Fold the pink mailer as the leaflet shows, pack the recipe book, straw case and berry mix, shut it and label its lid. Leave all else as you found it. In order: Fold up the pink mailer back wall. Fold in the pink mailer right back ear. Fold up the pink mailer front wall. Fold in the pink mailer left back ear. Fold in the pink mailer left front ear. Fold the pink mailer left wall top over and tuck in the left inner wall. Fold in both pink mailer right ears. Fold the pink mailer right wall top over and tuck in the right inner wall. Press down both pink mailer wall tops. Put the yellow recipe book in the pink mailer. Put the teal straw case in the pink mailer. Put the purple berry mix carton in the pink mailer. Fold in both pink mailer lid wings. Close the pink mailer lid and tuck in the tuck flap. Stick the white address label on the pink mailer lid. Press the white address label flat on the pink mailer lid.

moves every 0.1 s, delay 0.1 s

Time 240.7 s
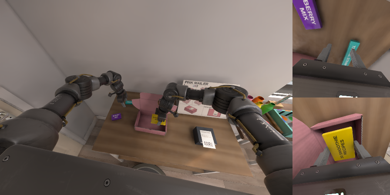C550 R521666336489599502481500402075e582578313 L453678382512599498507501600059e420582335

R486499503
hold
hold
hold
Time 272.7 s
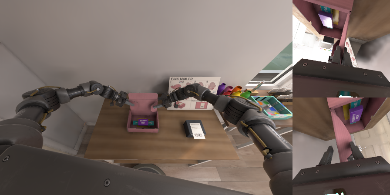C550 R514650359417556503493496400053e600588304 L477652361582558494506503600007e384586318

R500501495508500500460 L499504493508500501500
R499501491512500500500 L499504491511500501500
R500502487517500500462 L499504487516500501500
R500503484520500500500 L499505484520500501500
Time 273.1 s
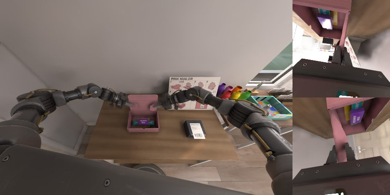C550 R514650356417556510494509401018e605590300 L477652358582558501506491599007e381587315

R499506482522500500500 L499505484522499501500
R499508482523501500500 L499506485523499500500
R499510482524501500500 L499508484524499500500
R500511483524501500500 L500509484524500499500e488512478
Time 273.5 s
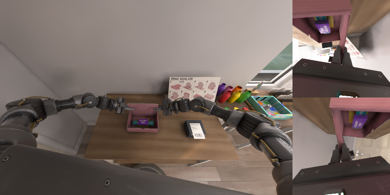C550 R514652349418551526495538408007e614597291 L477654352581555519505461592007e374589307

R500513484524501501500 L500510485524500499500
R500513486522501501500 L500510486522500499500
R500510491514502502500 L500507491514500499500
R500505496
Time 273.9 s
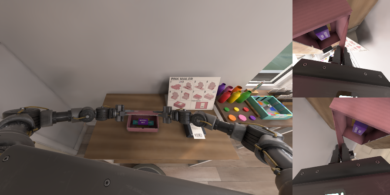C550 R514656343418542540496565424007e618605280 L477657346582546535505434575007e370595299

hold
R500502501500501502500
hold
hold
